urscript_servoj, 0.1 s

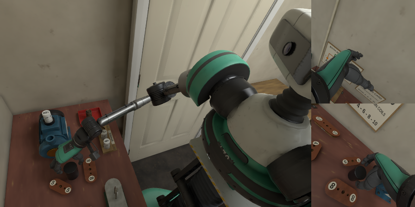R joints 12 40 -23 96 30 -55 19, 499 -269 932, 0 1 -100, 99 11 0, 61, tips 15 9 124, 23 85 125, 6 86 125, -10 40 66, -21 39 59. L joints 39 22 -8 134 16 -88 95, 504 163 1429, 70 -65 -30, -69 -71 -8, 96, tips 15 12 123, 21 -106 124, 4 -106 125, -13 -107 122, -28 -104 102. Torso joints 438. Base. Camera 419 119 1671, -39 -61 -69, -91 38 18
servoj([0.2063, 0.6961, -0.4061, 1.6789, 0.5232, -0.9678, 0.3342]) # right
rq_move(92) # right
set_thumb([0.015, 0.009, 0.124]) # right
set_index([0.023, 0.085, 0.125]) # right
set_middle([0.006, 0.086, 0.125]) # right
set_ring([-0.010, 0.040, 0.066]) # right
set_little([-0.021, 0.039, 0.059]) # right
servoj([0.6720, 0.3926, -0.1354, 2.3326, 0.2840, -1.5318, 1.6642]) # left
rq_move(0) # left
set_thumb([0.015, 0.012, 0.123]) # left
set_index([0.021, -0.106, 0.124]) # left
set_middle([0.004, -0.106, 0.125]) # left
set_ring([-0.013, -0.107, 0.122]) # left
set_little([-0.028, -0.104, 0.102]) # left
set_torso([0.438])
set_base([0.000, 0.000, 0.0000])

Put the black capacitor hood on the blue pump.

servoj([0.2016, 0.6733, -0.4211, 1.6260, 0.5056, -0.9188, 0.3229]) # right
rq_move(125) # right
set_thumb([0.015, 0.017, 0.124]) # right
set_index([0.023, 0.080, 0.125]) # right
set_middle([0.006, 0.081, 0.125]) # right
set_ring([-0.010, 0.040, 0.065]) # right
